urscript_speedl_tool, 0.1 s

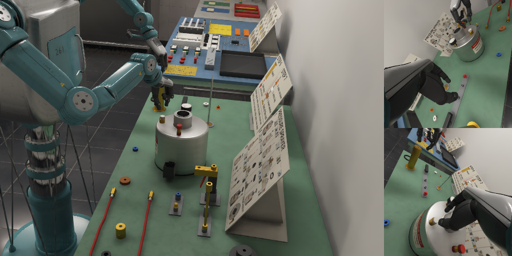R -67 631 1323, 4 100 4, 65 -6 76, 11, tips 16 28 125, 15 65 126, 6 43 74. L -111 618 1642, 0 100 0, -77 0 64, 18, tips 15 -24 124, 15 -70 125, 6 -44 74. Base. Camera 868, 3 48 88, 100 -6 0

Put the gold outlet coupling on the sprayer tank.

speedl(in_tool([0.000, 0.000, 0.000, 0.00, 0.00, 0.00]), a=5) # right
rq_move(225) # right
set_thumb([0.000, 0.000, 0.000]) # right
set_index([0.000, 0.000, 0.000]) # right
set_middle([0.000, 0.000, 0.000]) # right
speedl(in_tool([0.000, 0.000, 0.000, 0.00, 0.00, 0.00]), a=5) # left
rq_move(207) # left
set_thumb([0.000, 0.000, 0.000]) # left
set_index([0.000, 0.000, 0.000]) # left
set_middle([0.000, 0.000, 0.000]) # left
set_base([0.000, 0.000, 0.00])
